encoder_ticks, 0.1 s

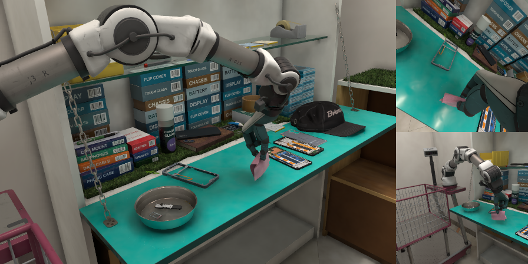R joints 106 65 0 51 24 69 -116, 121 -831 78, -26 -6 -96, 97 -2 -26, 0, tips 16 41 123, 16 56 124, 6 45 64, -10 42 57. Camera -432 -179 489, 73 -58 -37, -63 -77 -5
3254,2784,2053,2625,2316,2832,733,0,16,41,123,16,56,124,6,45,64,-10,42,57

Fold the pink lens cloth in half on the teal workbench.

3225,2787,2038,2646,2301,2791,749,1,16,42,123,16,54,123,6,45,64,-10,42,57
